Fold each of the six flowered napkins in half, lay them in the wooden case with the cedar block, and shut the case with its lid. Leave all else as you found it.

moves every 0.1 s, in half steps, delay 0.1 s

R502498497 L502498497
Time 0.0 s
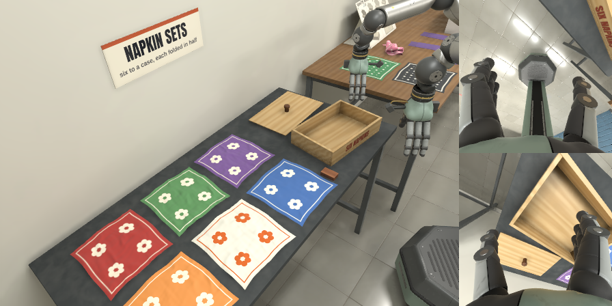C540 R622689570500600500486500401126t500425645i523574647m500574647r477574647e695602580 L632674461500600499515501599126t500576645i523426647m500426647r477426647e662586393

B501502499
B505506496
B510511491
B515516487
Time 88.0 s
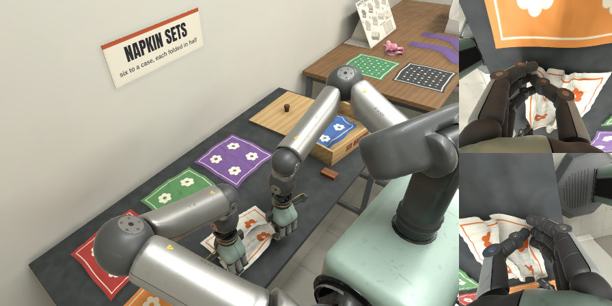C540 R524723412500600499555499417000t500481643i523495644m500499646r477495644e572615454 L484723383500600500436501577000t500499642i523495644m500487647r477500644e448614330

R500490500 L500490500
Lt500498498i500499500m500508497r500499500
Lt500504502i500496502m500504499r500496502
Lt500504501
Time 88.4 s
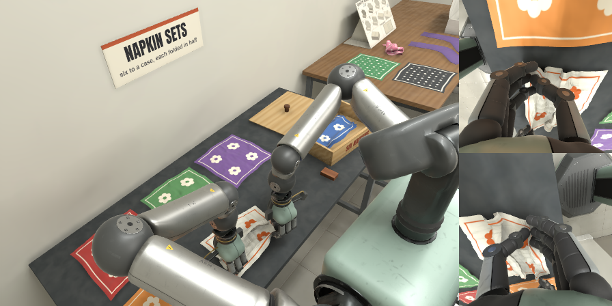C540 R524722412500600499555499417000t500481643i523495644m500499646r477495644e573614454 L483722383500600499436501577000t500500642i523494644m500487647r477500644e448613329

Lt500503501m500503499
R501500498 L504500501t500507501i500495501m500499499r500494501
Lt500516502i500489501m500493500r500486501
L507498500t500521501i500486500m500489499r500484500
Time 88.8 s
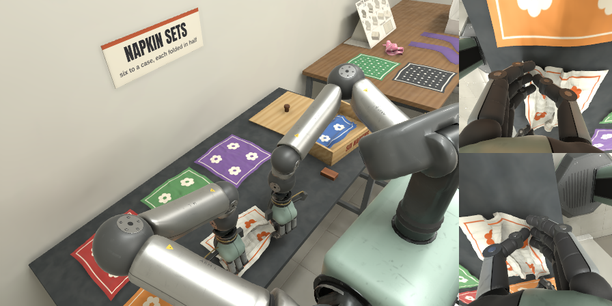C540 R524722412501600499555499417000t500481643i523495644m500499646r477495644e573614454 L484722383500600499436501577001t500506644i523489647m500487647r477494646e448613330

L507498500t500518501m500490500r500485500
L507498500t500511500r500490500
L506498502i500497500
L506498502
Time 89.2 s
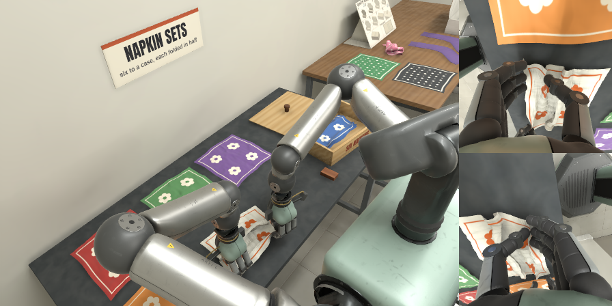C540 R524722412501600499555499417000t500481643i523495644m500499646r477495644e573614454 L485722384500600499436501577029t500524645i523477646m500477647r477477647e448613330

L506500499
L506500499
L506498502
L506498502
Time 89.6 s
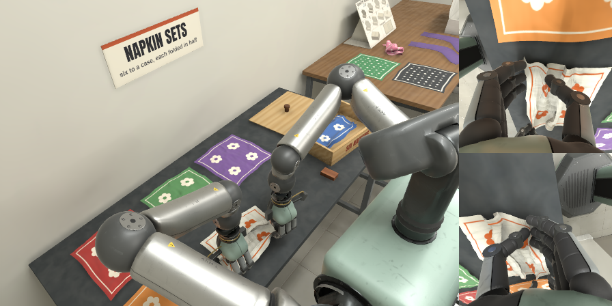C540 R524722412501600499555499417000t500481643i523495644m500499646r477495644e573614454 L486722384500600499436501577031t500525645i523476646m500477647r477476647e449613331

L507500500
hold
hold
hold
L501504498500498500500
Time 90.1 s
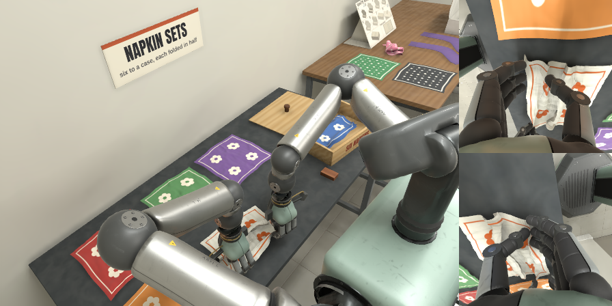C540 R524722412501600499555499417000t500481643i523495644m500499646r477495644e573614454 L487722384500600499436501577031t500525645i523476646m500477647r477476647e449613332

L503512500502496501500
L504520498502494501500
L505522496502492501500
L506522499503490502500
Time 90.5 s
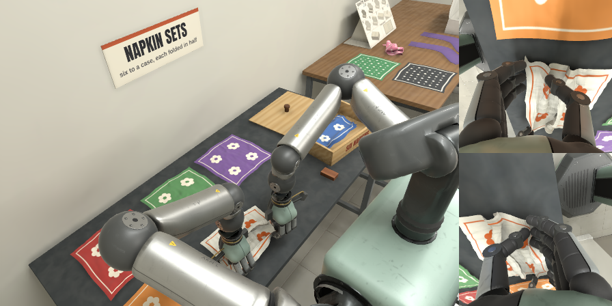C540 R524722412500600499555499417000t500481643i523495644m500499646r477495644e573614454 L487725384500600500434500575031t500525645i523476646m500476647r477476647e449615333

L506522499503492502500
L505522496500494503500
L504516498500494503500
L503508500502496501500
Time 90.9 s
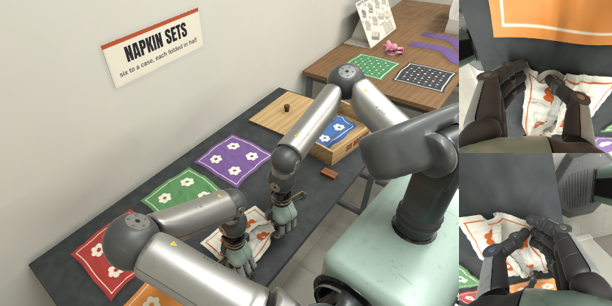C540 R524722412500600499555499417000t500481643i523495644m500499646r477495644e573614454 L488729384498600501429498571031t500525645i523477646m500477646r477476646e448619335

hold
Li500498501
Lm500498501
Lt500498500i500500501m500500501r500501501
Lt500495500i500504501m500504501r500504501
hold
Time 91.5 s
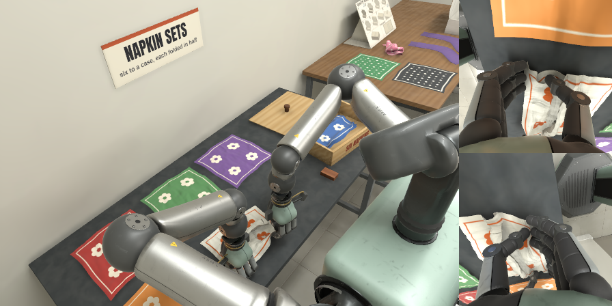C540 R524722412500600499555499417000t500481643i523495644m500499646r477495644e573614454 L488730384498600502429498570031t500525645i523477646m500477646r477476646e448619335

Lt500495500i500504500m500504500r500505500
Lt500495500i500505500m500505500r500505500
Lt500495500i500505500m500505500r500505500
Lt500495500m500505500r500505500
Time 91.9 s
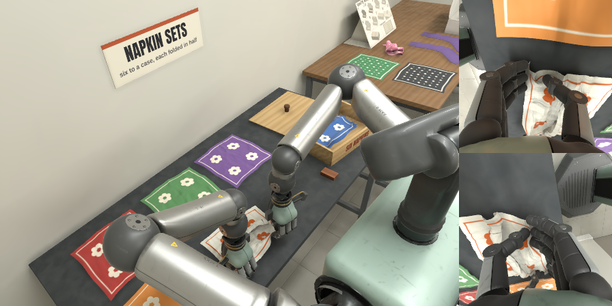C540 R524722412500600499555499417000t500481643i523495644m500499646r477495644e573614454 L488729383499600501429498570023t500521645i523480647m500480647r477479647e448619335

Lt500494500i500506500m500506500r500506500
Lt500494500
Lt500494499i500506499m500507499r500507499
Lt500494499i500507499m500507499r500507499
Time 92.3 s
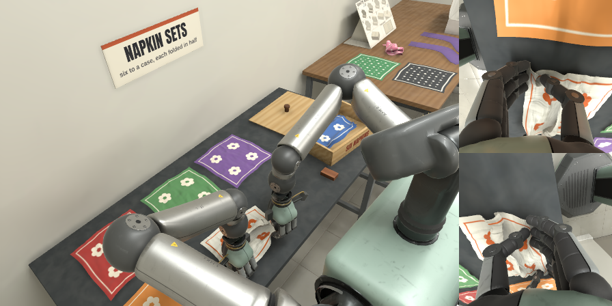C540 R524722412500600499555499417000t500481643i523495644m500499646r477495644e573614454 L489729383499600501429498570017t500516645i523482647m500481647r477481647e448619335

L498510503t500494499r500506499
Li500505500r500505500
Lt500495500i500505500r500505500
Lt500496500i500505500r500505500
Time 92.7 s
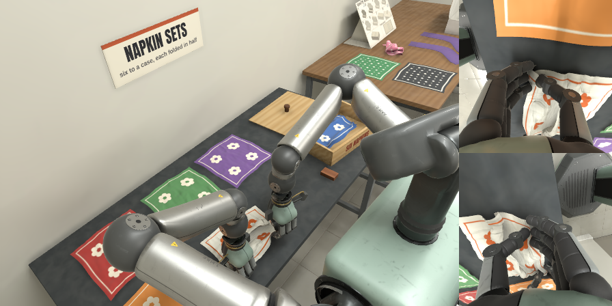C540 R524722412500600499555499417000t500481643i523495644m500499646r477495644e573614454 L488729384499600501429498570012t500511645i523488646m500481647r477488646e448619335

Lt500496500i500505500m500506500r500505500
Lt500495500i500505500m500502500r500505500
Lt500495500i500505500r500505500
Lt500495500i500505500r500506500
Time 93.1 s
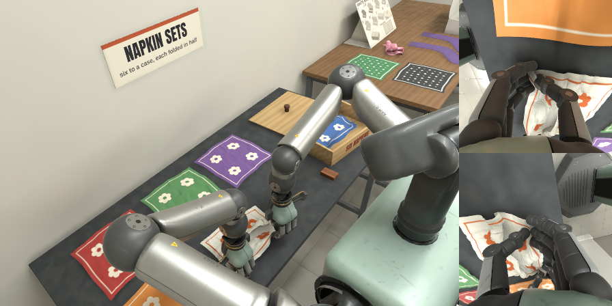C540 R524722412500600499555499417000t500481643i523495644m500499646r477495644e573614454 L488729384499600501429498570009t500507645i523494647m500481647r477494647e448619335

Lt500497498i500502499m500505499r500502499
Lt500491495i500504498m500509498r500505497
Lt500486492i500506497m500512497r500508496
Lt500486493i500506497m500512497r500508497
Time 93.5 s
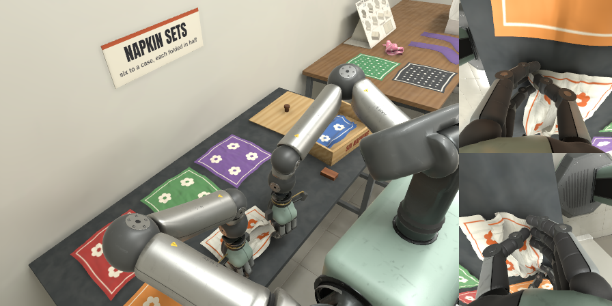C540 R524722412500600499555499417000t500481643i523495644m500499646r477495644e573614454 L488729384498600502429498570008t500505645i523498646m500479647r477496647e448619335

hold
Lr500504498
hold
hold
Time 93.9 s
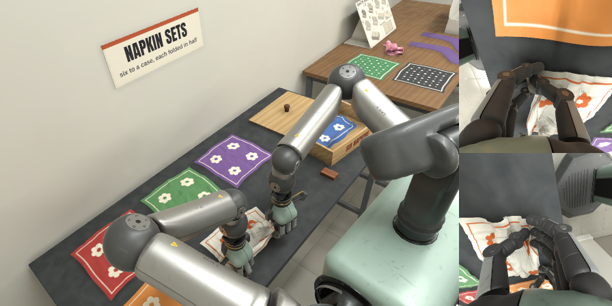C540 R524722412500600499555499417000t500482643i523495644m500499646r477495644e573614454 L488730384499600501429498570000t500498642i523504643m500480646r477502645e448619335

hold
hold
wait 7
R500498500500498500500 L499500502
R499496502 L499492502502502501500
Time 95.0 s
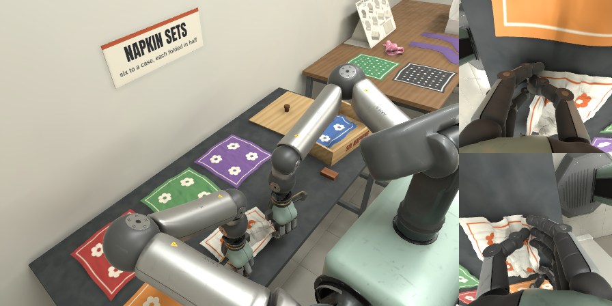C540 R524722412500600499555499417000t500482643i523495644m500499646r477495644e573614454 L488730384498600501429498570000t500498642i523504643m500480646r477502644e448619335

R498492503502496501500 L497478500500504500500
R498488503502494501500 L497464500498506499500e504472491
R497482505502492501500 L497454500498506499500
R493478510502490501500 L496450502498506499500
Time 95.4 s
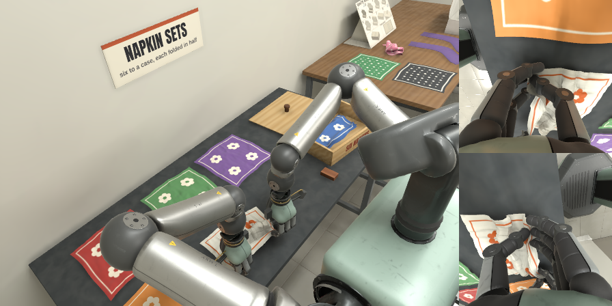C540 R523720413500600500558500418000t500482643i523495644m500499646r477495644e573613454 L487725384499600501431499572000t500498642i523504643m500481647r477503644e449616334

R488470514500492500500 L493446507
R486462517500494500500 L488444511
R483454520500494500500e511470491 L486444512
R482446522500494500500 L487444515
